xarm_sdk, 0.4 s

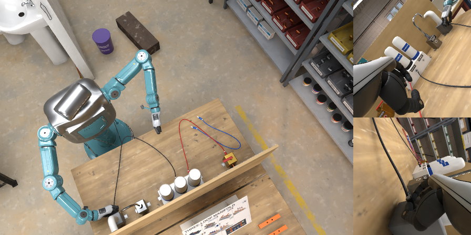R 715 -200 48, 42 20 -88, 6 97 25, 1, tips 22 35 106, 19 58 107, 7 45 63. L 478 340 179, 36 -5 -93, -81 47 -34, 14, tips 18 -27 106, 17 -67 108, 6 -43 74. Base. Camera 1064 106 1897, -32 21 -93, 61 79 -3
right.set_servo_cartesian([714.6, -200.0, 47.7, 164.0, 23.3, 169.8])
right.set_gripper_position(12)
right.move_thumb(21.7, 35.2, 105.7)
right.move_index(19.4, 58.1, 107.3)
right.move_middle(6.7, 45.0, 62.7)
left.set_servo_cartesian([477.6, 339.6, 179.1, -159.7, 7.5, -117.5])
left.set_gripper_position(121)
left.move_thumb(17.7, -26.6, 105.9)
left.move_index(17.2, -67.2, 108.1)
left.move_middle(6.4, -43.3, 73.7)
base.move(0.0, 0.0, 0.0)

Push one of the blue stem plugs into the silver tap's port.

right.set_servo_cartesian([708.6, -198.3, 47.6, 163.9, 23.1, 169.6])
right.set_gripper_position(2)
right.move_thumb(19.7, 50.4, 95.8)
right.move_index(21.4, 43.0, 97.7)
right.move_middle(6.8, 45.0, 62.6)
left.set_servo_cartesian([478.2, 339.3, 178.9, -159.8, 7.5, -117.5])
left.move_thumb(17.5, -26.5, 106.4)
left.move_index(17.2, -66.6, 107.8)
left.move_middle(6.3, -43.3, 73.1)
base.move(0.3, -0.1, 0.0)
